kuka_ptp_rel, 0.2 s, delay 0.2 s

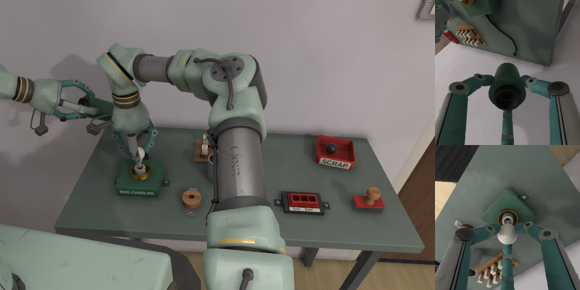R joints 107 -4 -107 72 -96 95 -158, 507 88 113, -1 -2 -100, 94 35 -1, 29, tips 0 -22 146, 19 11 146, -20 11 146. L joints 49 50 -25 102 -124 82 126, 607 259 163, 59 -57 -57, -17 61 -77, 52, tips 0 34 146, 30 -17 146, -29 -16 146. Torso joints 271. Camera -43 -192 641, 76 10 -64, 16 -99 4

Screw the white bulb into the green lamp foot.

R: PTP_REL {A1 -0.51, A2 -0.09, A3 -0.17, A4 -0.01, A5 -0.24, A6 -0.42, A7 0.29}
R: GRIP(14.0)
L: GRIP(37.0)
